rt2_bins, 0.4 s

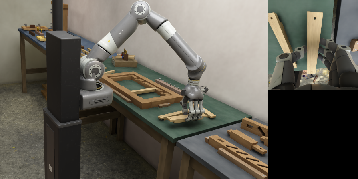R 464 -362 958, -1 -4 -100, -18 -98 4, 33, tips 0 -30 175, 30 26 178, 0 26 178, -30 25 178. Base. Camera -623 -1294 1584, 57 75 -34, 81 -58 9

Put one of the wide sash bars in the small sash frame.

0 138 184 145 128 128 134 225 128 128 128 128 128 128 128 128 128 128 128 128 128 128 128
